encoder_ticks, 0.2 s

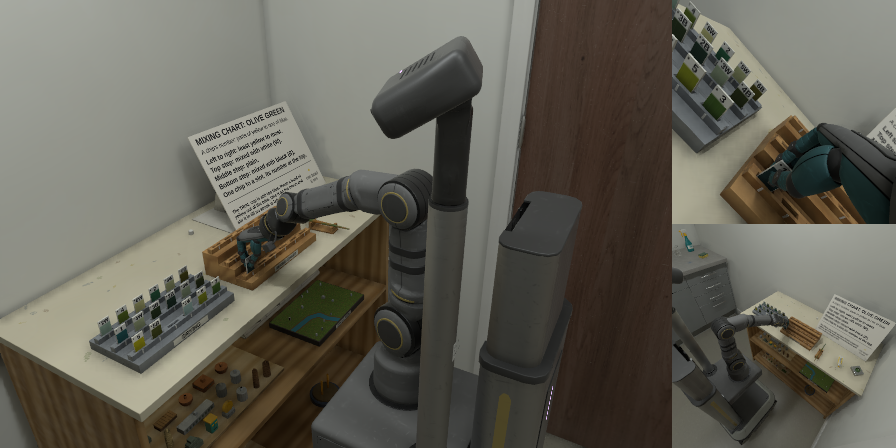R joints 15 -7 4 123 26 20 -33, 486 -41 858, 16 -1 -99, 99 2 16, 0, tips 13 36 104, 18 44 105, 4 44 105. Torso joints 348. Base. Camera -280 794 1535, 47 -75 -46, -86 -51 -3
2224,1971,2099,3447,2346,2274,1670,0,13,36,104,18,44,105,4,44,105,348,0,0,2048

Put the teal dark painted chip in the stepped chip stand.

2220,1977,2097,3452,2354,2264,1661,0,14,53,96,17,33,100,4,37,102,348,0,0,2048
